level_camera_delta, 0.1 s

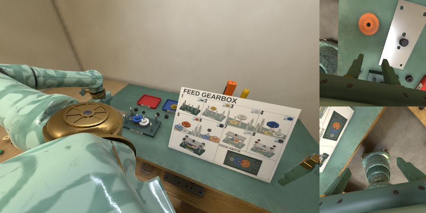R 294 274 41, 0 100 0, 47 0 -88, 110. L -301 441 482, -1 100 0, 38 0 92, 44. Base. Head 62 39. Camera 523, 0 63 78, 100 0 0

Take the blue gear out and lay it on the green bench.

R500500500500500500500 L554489498500500499500 B500500500
